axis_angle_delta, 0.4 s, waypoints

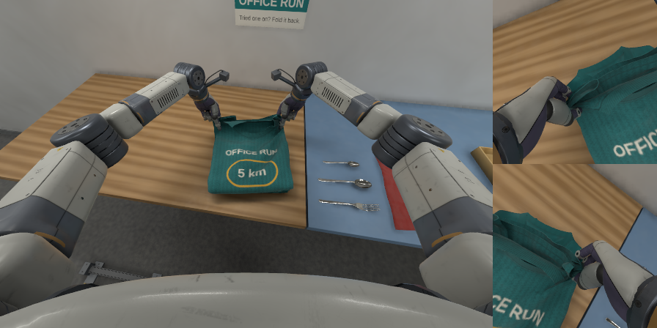R 676 -130 101, -45 26 -85, 88 0 -47, 0, tips 10 43 122, 26 52 124, 7 45 63, -10 43 56, -22 42 51. L 676 108 98, -45 -26 -85, -88 0 47, 0, tips 16 -40 123, 18 -58 124, 7 -45 62, -10 -43 56, -22 -42 51. Base. Head 0 54. Camera 123 0 609, 59 0 -81, 0 -100 0

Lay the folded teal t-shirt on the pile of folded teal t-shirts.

right position: 0.4 0.0 -0.6; rotation: -0.30 -0.92 0.27 0.1; thumb: 0.8 1.5 -0.6; index: -0.6 -1.5 -0.8; ring: -0.1 0.0 0.1; little: 0.1 0.0 0.0
left position: 0.4 0.0 -0.4; rotation: 0.34 -0.94 -0.02 0.1; thumb: 0.1 -1.8 -0.7; index: 0.1 1.9 -0.9; middle: 0.0 0.1 0.0; ring: 0.0 0.0 0.0; little: 0.1 0.1 0.1
base: 0.0 0.0 0.0
